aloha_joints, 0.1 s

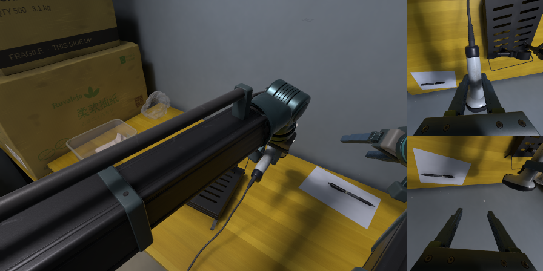R joints 61 77 90 45 -60 -32, 509 -702 256, 77 -14 -62, 47 79 40, 60. L joints -55 191 184 -12 -69 12, 578 -514 186, 36 -19 -91, 69 71 12, 28. Torso joints 665. Camera 169 -271 595, 79 -13 -60, -16 -99 0
[-0.965, 0.191, 0.184, -0.205, -1.200, 0.212, 0.35, 1.066, 0.077, 0.090, 0.777, -1.049, -0.567, 0.75, 0.665]

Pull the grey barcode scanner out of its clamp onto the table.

[-0.964, 0.191, 0.183, -0.200, -1.194, 0.225, 0.00, 1.066, 0.077, 0.090, 0.777, -1.050, -0.567, 0.75, 0.666]
